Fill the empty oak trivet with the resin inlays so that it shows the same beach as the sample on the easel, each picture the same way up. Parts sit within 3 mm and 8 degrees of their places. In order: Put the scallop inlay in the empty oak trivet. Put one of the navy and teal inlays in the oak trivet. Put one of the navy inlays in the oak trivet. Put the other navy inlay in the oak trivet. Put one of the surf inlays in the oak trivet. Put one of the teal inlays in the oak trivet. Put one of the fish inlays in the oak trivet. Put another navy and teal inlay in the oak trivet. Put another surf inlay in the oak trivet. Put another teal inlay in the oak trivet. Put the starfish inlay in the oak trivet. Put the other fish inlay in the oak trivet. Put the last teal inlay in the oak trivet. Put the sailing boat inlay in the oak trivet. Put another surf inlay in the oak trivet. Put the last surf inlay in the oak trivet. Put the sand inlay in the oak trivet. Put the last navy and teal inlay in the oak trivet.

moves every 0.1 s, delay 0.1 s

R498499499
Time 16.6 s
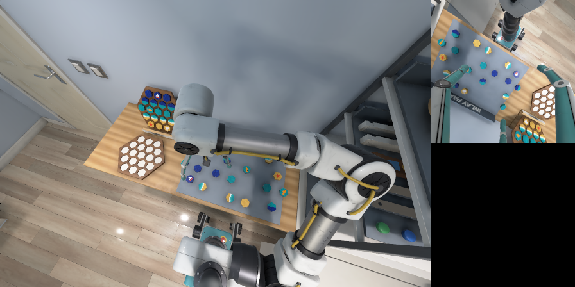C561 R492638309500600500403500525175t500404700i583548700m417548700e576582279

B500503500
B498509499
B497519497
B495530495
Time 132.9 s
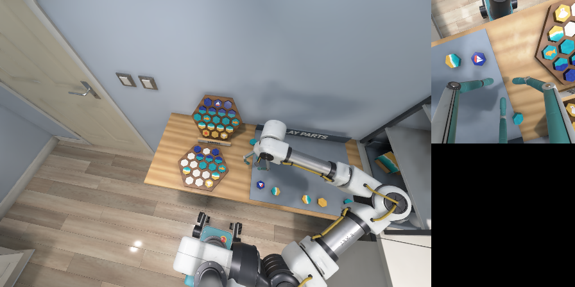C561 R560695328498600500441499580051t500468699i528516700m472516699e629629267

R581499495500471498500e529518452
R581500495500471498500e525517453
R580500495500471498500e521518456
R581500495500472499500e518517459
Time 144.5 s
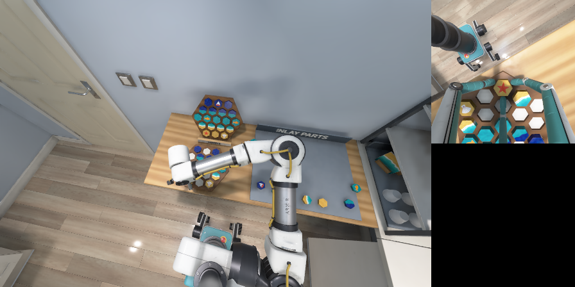C561 R468710310498600498466501594043t500472699i524514700m475514699e558616307

R499492500m498501500e500493497
R505483500500501500500i501501500e508490495
R517474501500503500500t500499500i502501500m501500501
R536471503500508500500t500494500i506503500m497502501
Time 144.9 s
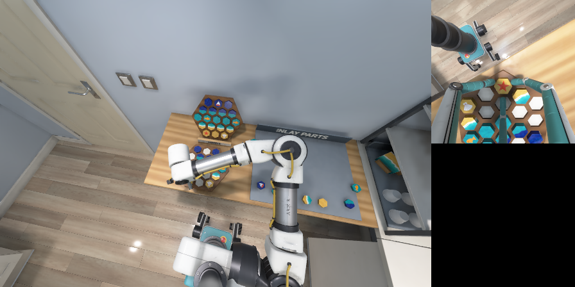C561 R470706311498600498467501594045t500472699i525514700m473515699e561613306

R556473505500515499500t500493500i506503500m496503501
R570478506500521499500m496502500e566485475
R578483506499525499500e569488470
R580488505499526499500e571492465
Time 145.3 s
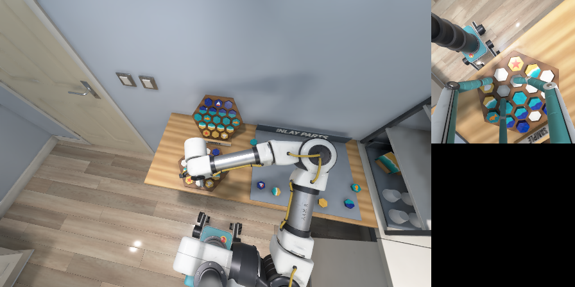C561 R487699313498600499484501599057t500465700i530517700m470517700e575609301

R580490504499526499500e569497462
R580493503499525498500e566499458
R579493503500525498500
R579495502499525498500
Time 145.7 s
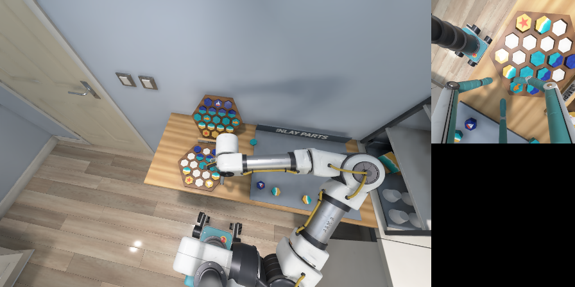C561 R518696315498600498517502598057t500465700i530517700m469517700e604607284

R579496501500526499500
R580497500499526499500
R580498499500526498500e549515445
R580498499500525498500e544517444
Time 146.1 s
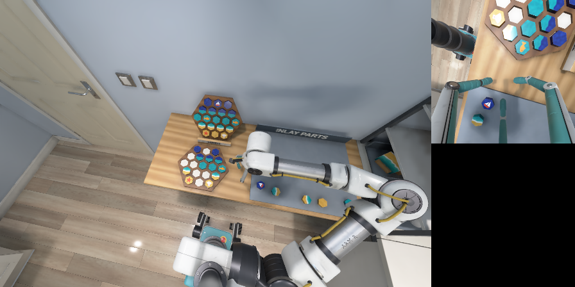C561 R542695316497600498543502590057t500465700i530517700m469517700e618610271

R580498498500525498500e539519444
R580499497500525499500e534523446
R580499496499526498500
R580500495499526498500
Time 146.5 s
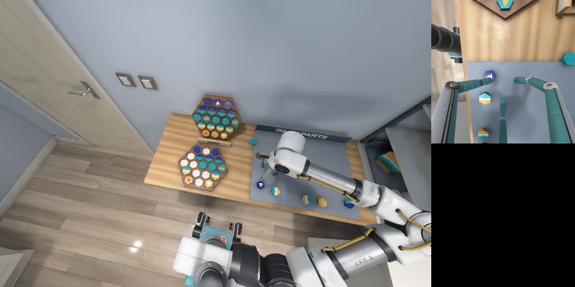C561 R572695316498600499570503571058t500465700i530517700m469517700e635618248

R580500494500526498500
R580500494500525498500
R580501493500525498500e515525456
R579501492500525499500e511523462
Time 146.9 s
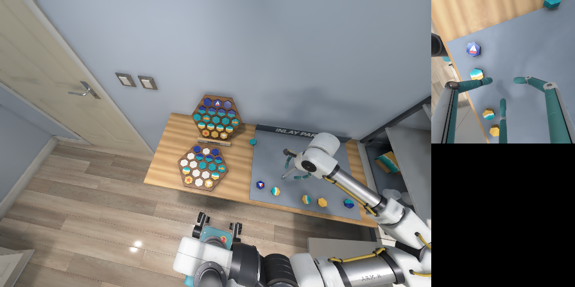C561 R600695314498600499588502547058t500465700i530517700m469517700e641628233

R579501491500525499500e509523465
R579501490500525498500e507522469
R580502489500526498500e505520475
R580502489500526498500e503515479
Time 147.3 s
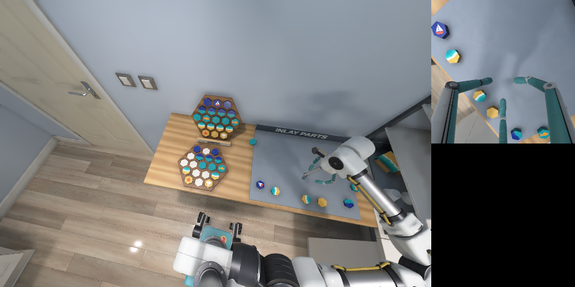C561 R627696312498600499598502519058t500465700i530517700m469517700e644635222

R579502488500526498500
R579503487500525499500
R579503486500525498500
R578503486500525499500
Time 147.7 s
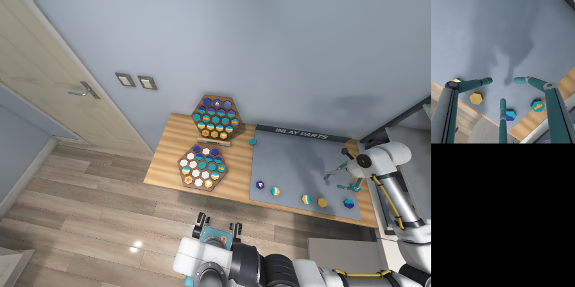C561 R651697308498600500600502493058t500465700i530517700m469517700e644638218

R577503485500525498500
R569503486500523498500e500498507
R556503488500519498500e500495510
R538502491500513498500
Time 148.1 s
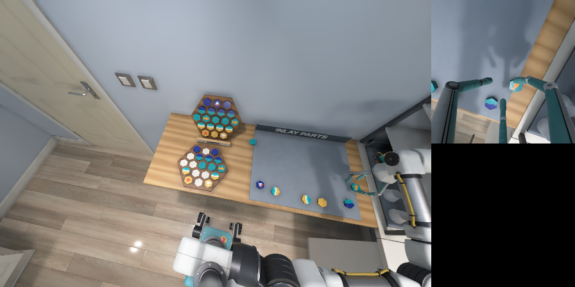C561 R678699304498600500593501463058t500465700i530517700m469517700e644639219

R519504495500507499500
R506504498500503499500
R500504499
R498502499
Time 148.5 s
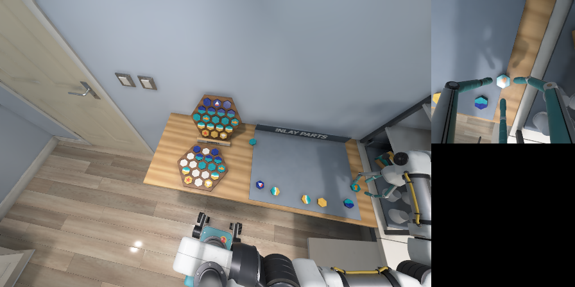C561 R684700302499600500590501457058t500465700i530517700m469517700e644639220

R498501499
hold
hold
hold
hold
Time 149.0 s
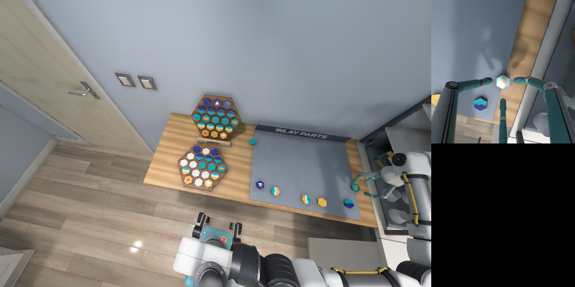C561 R684701303499600500590501457058t500465700i530517700m469517700e644639219

hold
R498498500
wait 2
R498508499
R498518499500501499500
R498524498
R498521499t500503500i497499500m503499500
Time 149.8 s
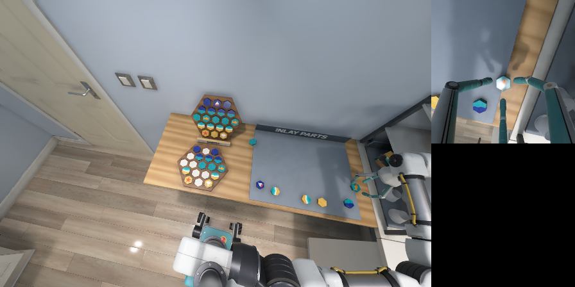C561 R684706303500600500590500456058t500465700i530517700m469517700e644641219

R499515499t500505500i495497500m505498500
R499509499t500505500m505498500
Rt500505500i495497500m504497500
R498501499t500505500i495497500m504497500
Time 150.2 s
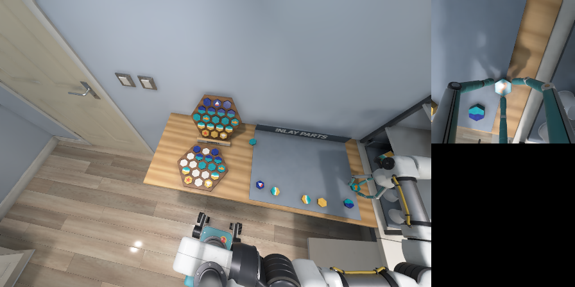C561 R684711303500600500590500456047t500470700i526515700m474515700e644642218

Rt500505500i495497500m504497500
Rt500502499i497498499m503498499
Rt500502499i496497498m504497498
hold
R498496499i496498499m504498499
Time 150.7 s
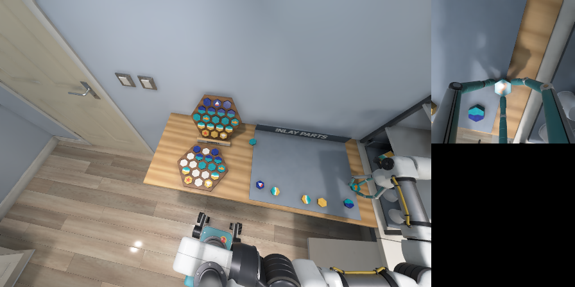C561 R684711303500600500590500456043t500472699i524513699m476514699e644642218

R498490499
R494483500500498500500
R486475501500494500500
R472473504500485500500
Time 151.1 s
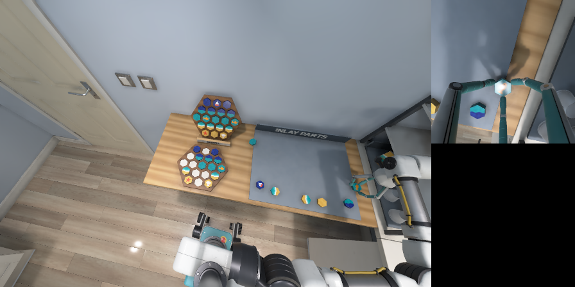C561 R683708303500600500590500457043t500472699i524514699m476514699e644642218

R455474506500473500500
R442477508500462500500e499496495
R435482509500457500500e499495495
R433485509500455500500
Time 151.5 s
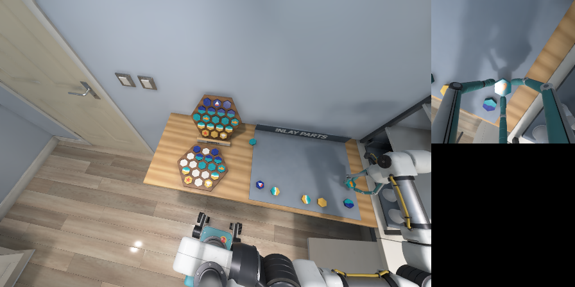C561 R668700305501600500599499488043t500472699i524514699m476514699e644641217

R432489509500455501500
R432491510500455501500
R431493510500455501500
R431493510500455501500
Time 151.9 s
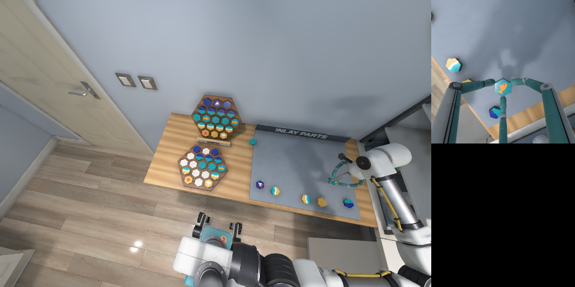C561 R646697309501600500592499539043t500472699i524514699m476514699e644640217

R431494509500455501500e498488514
R431495509499455501500e497484519
R431496509499455501500e496483522
R431496510500455501500e495483525
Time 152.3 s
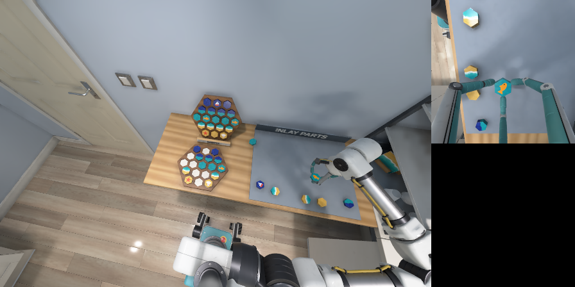C561 R620695312500600500554500584043t500472699i524514699m476514699e643634224

R431497510500455501500
R431497510500455501500
R431498509500455501500
R431499509500455501500e488482536
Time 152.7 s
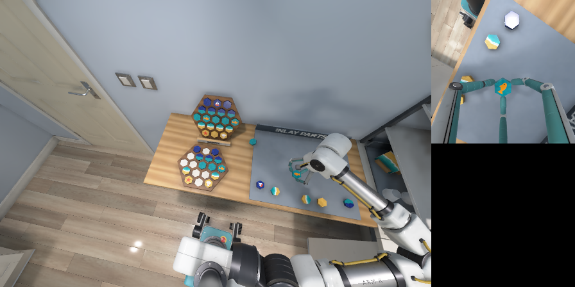C561 R600695315500600500510500599043t500472699i524514699m476514699e642629232

R431499510500455501500e485482540
R431498509500455501500e483482541
R431499510500455501500e480484544
R431499509500455501500
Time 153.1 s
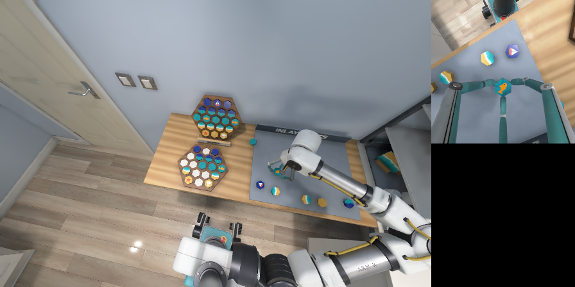C561 R578695318500600500458500591043t500472699i524514699m476514699e636622246

R431500509500455501500
R431500510500455501500
R431501510500455501500e469492547
R431501510500455501500
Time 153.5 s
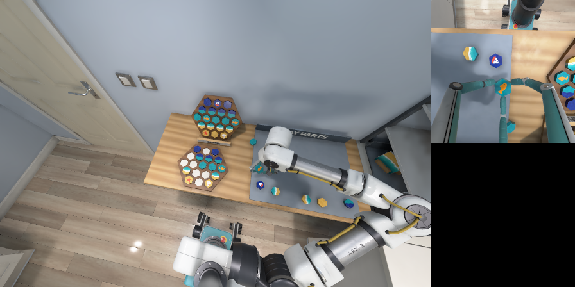C561 R552695322500600499414500552043t500472699i524514699m476514699e624616267

R431501509500455501500
R431501509500455501500
R431501509501455501500e459504544
R431501510501455501500e455503542
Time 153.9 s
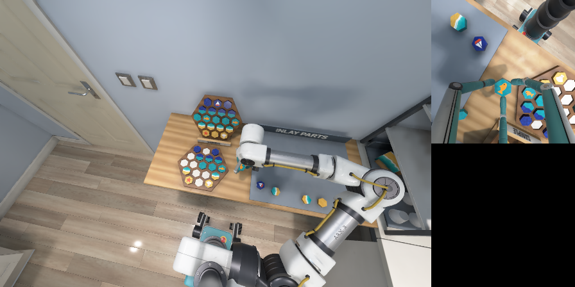C561 R532696325500600499400500508043t500472699i524514699m476514699e614615280

R431502510501455501500e452505540
R431502510500455501500e450510539
R432503509500455501500e448512536
R432502510500455501500e447514533
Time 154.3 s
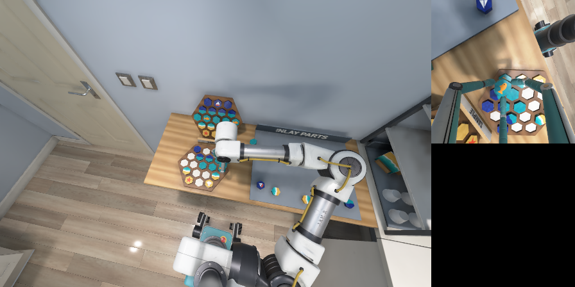C561 R507697328500600499413499450043t500472699i524514699m476514699e592617297

R432503509501455501500e443513530
R432503509501455501500e442515527
R434504509501455501500e444516522
R442503508501458501500
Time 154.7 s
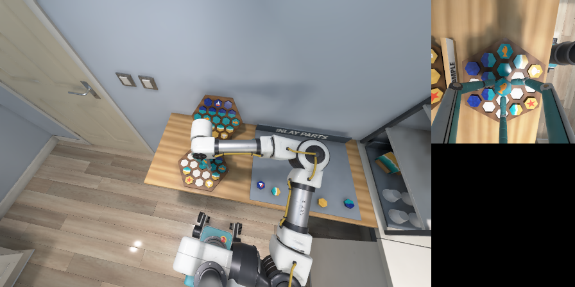C561 R485698332500600499450499413043t500472699i524514699m476514699e572622307

R453502506501465501500
R469502503501476501500t500503499i497497499m503498499
R484504501
R494504500
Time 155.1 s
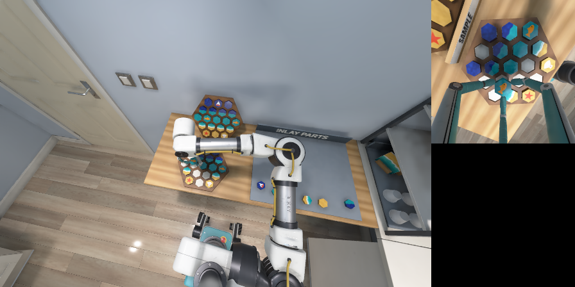C561 R473699333500600499481499402043t500472699i524513699m476514699e562625310

R498504500
R499503499
R499503499
hold
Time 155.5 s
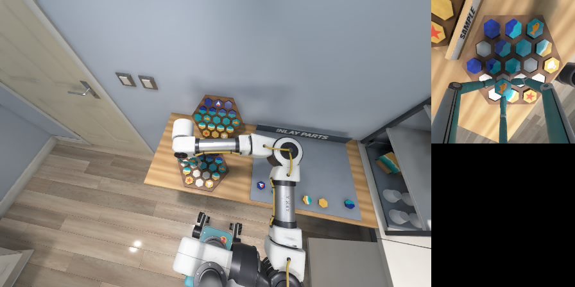C561 R472700333499600499482499402043t500472699i524513699m476514699e561626310

hold
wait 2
Ri496499499m503497500
R499500499
hold
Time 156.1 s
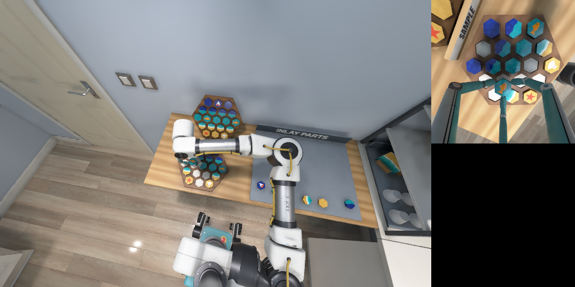C561 R472701333499600499482499402043t500472699i524513699m475514699e561626310

R500500499
R500500499
hold
hold
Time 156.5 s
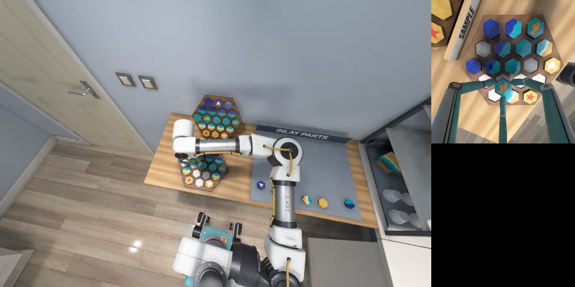C561 R472701333499600499481499402043t500472699i523514699m475514700e562626310

hold
R499511499500499499500i497497499m504498499
R500521499
R500524499e499511503
R499518499
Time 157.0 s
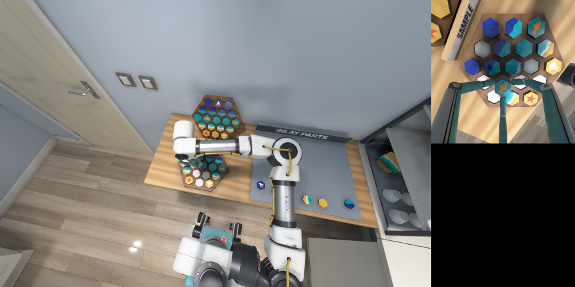C561 R472704333500600499482499402043t500472699i524514699m475514700e561628311

R499510499501500500500
R499506499t500502500i498498500m503499499
R499503500t500501500i499499500m501500500
Rt500499500i501500500m499500500
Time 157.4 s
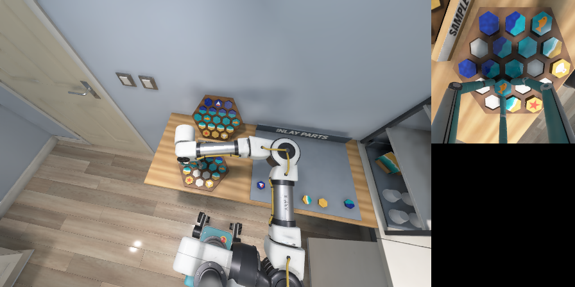C561 R473710333500600500482500402043t500472699i524514699m475514700e562630311

Rt500498500i501501500m499500500
R499500499t500498500i502501500m499501500
Ri502501500m499501500
hold
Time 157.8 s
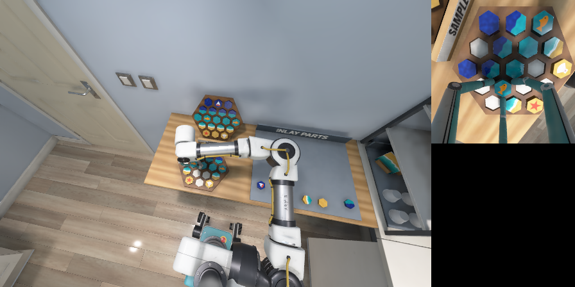C561 R473710333500600500482500402047t500470699i525514700m473515700e562630311

hold
hold
R499494499
R500487499
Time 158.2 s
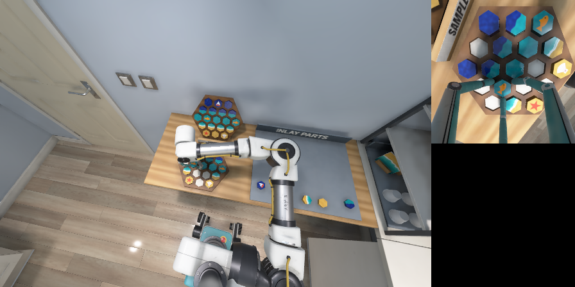C561 R473710333500600500482500402048t500470699i526515700m473516700e562630311

R503473500i501501500m499500500
R510462500501500501500t500502500i497499500m503498500
R527455502502500502500t500508500i492496500m508495500e531478489
R545453503503500503500t500511500i490494500m511494500
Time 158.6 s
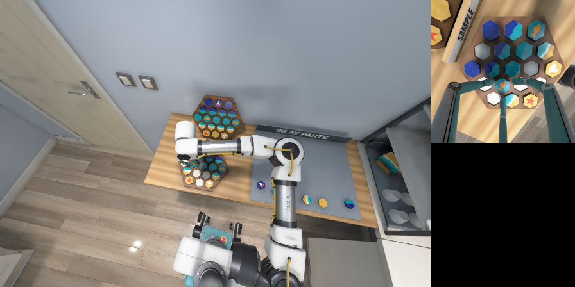C561 R475701334499600500482500402045t500471699i525514700m474515700e563627310

R561460506503500503500t500511500i490494500m511494500
R570469509503500503500t500502500i497498499m504498499
R574480513503500503500t500502500i496498499m504498499e570503472
R575487517503500504500t500503500i498499500m502499500e566507472
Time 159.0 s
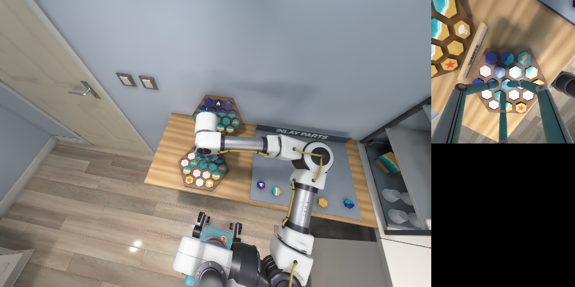C561 R498688338494600505482504402022t500481699i515508699m485508699e588623302

R574493521503500504500t500503499i497498499m504498499e562512469
R573498525503500503500t500501500i500500501m501500500e556517470
R571503529503500503500t500501500i498499500m502499500e549519471
R570507533503500503500t500502500i498499500m502499500
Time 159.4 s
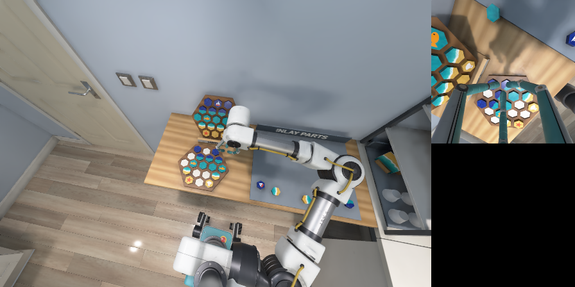C561 R519687345490599508482506402017t500484699i513507699m488507699e603625294

R567510536504500503500t500499500i499500500m500499500
R565513538504500503500t500501500i497498499m502498499
R561517541504500503500t500500501i501501501m498501501e523521483
R557520541504500503500
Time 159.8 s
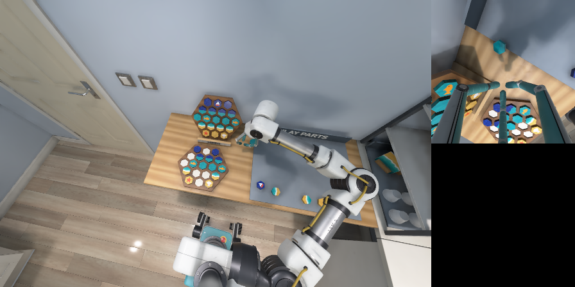C561 R542690358485598512482509402013t500485699i510506699m490506699e616633286

R546520536504500502500i502501501
R533518527503500502500
R518514516
R506510508
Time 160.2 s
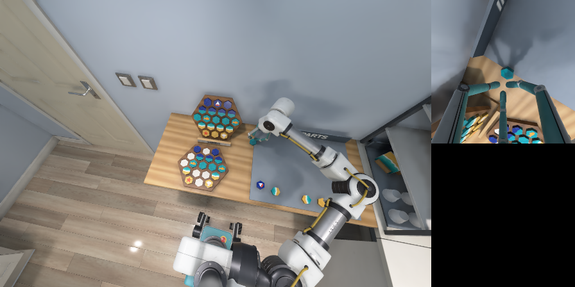C561 R557698370481597515482511402016t500485700i512507700m488507700e620640283

R500506502
R498503501
R498501500
hold
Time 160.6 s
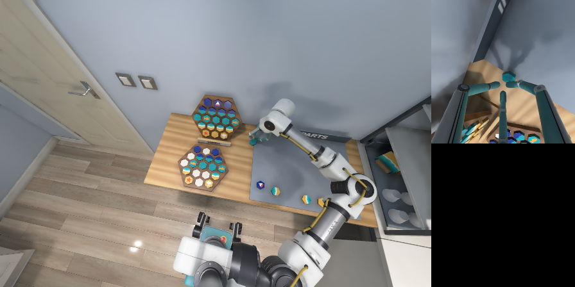C561 R557700371482597515482512402016t500485700i512507700m488507700e620641283

R498500499
hold
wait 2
R498509499
R498519499
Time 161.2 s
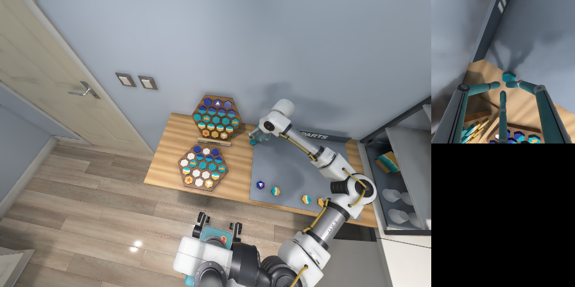C561 R557700371482597516481512402016t500485700i512507700m488507700e620642283

R498524499
R499521499
R500513497
R502508496
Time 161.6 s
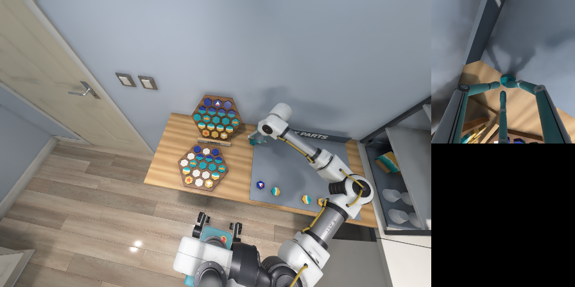C561 R557707371482597515481512402016t500485700i512507700m488507700e621646283

R504503495
R506501493e507499492
R508500492i504502501
R508499491
